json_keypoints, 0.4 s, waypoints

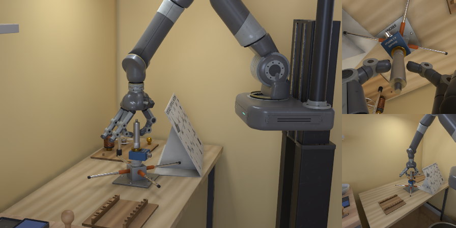R 534 -96 180, 0 0 -100, 84 54 -1, 29, tips 0 -27 158, 30 125 157, 0 25 160, -30 123 159. Base. Camera 546 1617 656, -8 -97 -22, -100 8 2
{"arm": {"points": [534.1, -95.7, 300.4, 513.1, -109.3, 180.5, 554.1, -83.0, 180.3], "thumb": [0.0, -27.3, 157.8], "index": [30.3, 124.8, 156.9], "middle": [0.0, 24.7, 160.2], "ring": [-30.3, 122.7, 158.8]}, "base": [0.0, 0.0, 0.000]}

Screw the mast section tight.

{"arm": {"points": [532.7, -94.8, 300.8, 525.5, -114.7, 180.9, 539.9, -76.4, 180.6], "thumb": [0.0, -23.9, 156.4], "index": [30.3, 122.3, 159.4], "middle": [0.0, 19.1, 157.7], "ring": [-30.3, 121.9, 159.1]}}
